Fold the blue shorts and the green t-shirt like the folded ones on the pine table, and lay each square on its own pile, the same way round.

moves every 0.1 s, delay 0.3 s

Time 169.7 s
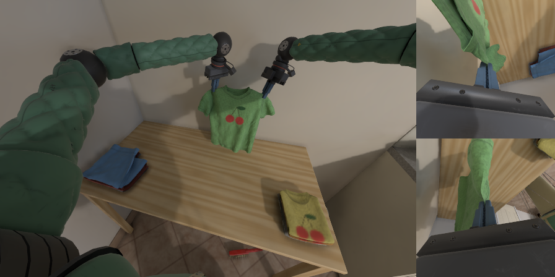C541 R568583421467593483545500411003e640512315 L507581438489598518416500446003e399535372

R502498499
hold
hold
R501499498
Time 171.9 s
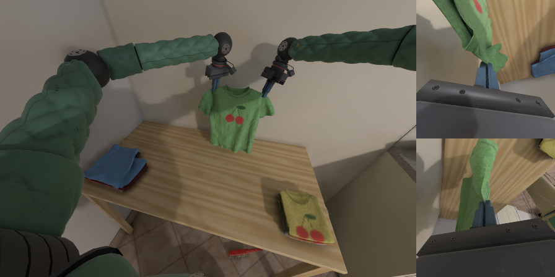C541 R569585426467593484544500410003e637514318 L508582443489598517417500445003e402536373

R501507506501502500500 L500507506501498500500
R499507502501502499500e488511512 L500508502501498500500e511506504
R499509500502502499500e490509510 L499509499502498500500
R498510498502502499500 L498510498502498500500
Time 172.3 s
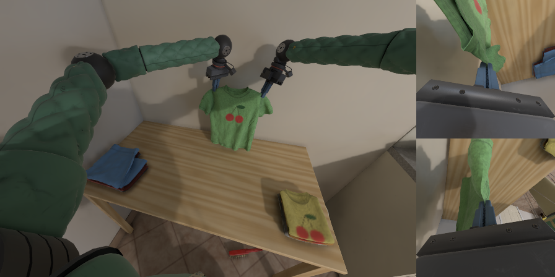C541 R570588431466593484543500410003e635517321 L509586448488598517418500443003e405538373

R498513497502502499500 L497512498502498499500
R498513497503502499500 L498513498502498499500
R498513496503502499500 L498513496502498499500
R498513494503503499500 L498514493503497499500
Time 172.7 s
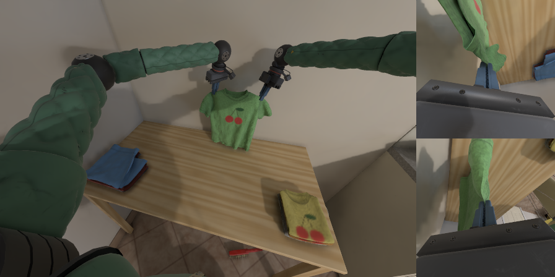C541 R569594431467594488540502408003e635518321 L508592448489597520420503440003e403540374

R497513491503503499500 L497513491503497499500
R496513488503503499500 L496513489503498499500
R496513486503502499500 L496513487502498499500
R496514485503502499500e500506502 L495515485502497499500
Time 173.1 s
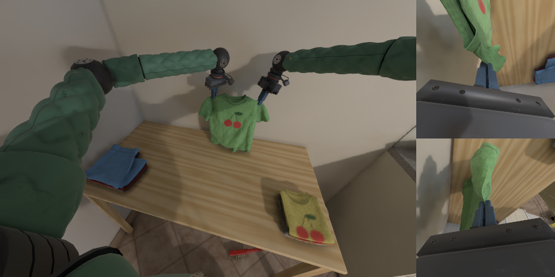C541 R567599429468594493536505407003e638518319 L507597446489597523422506438003e400543373

R496515484503503499500 L495516484502497499500e498509500
R495514483503503499500 L495515482502498499500
R495515480503503499500 L495514480502498499500
R494515479503502499500 L494515479503497499500
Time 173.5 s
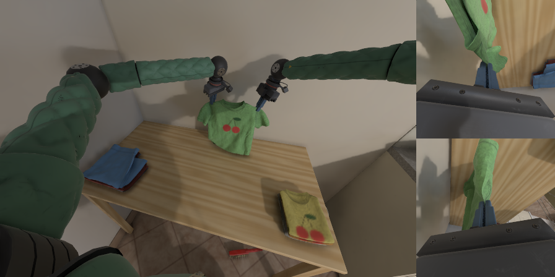C541 R566606424469595498533509406003e641517316 L505604441490596525424509435003e395546372

R494514479503502499500 L494514479503497499500
R494515478503503499500 L493515477502498499500
R494515477503503499500e501501500 L493516477502498499500
R494515476502503499500 L493515477502497499500
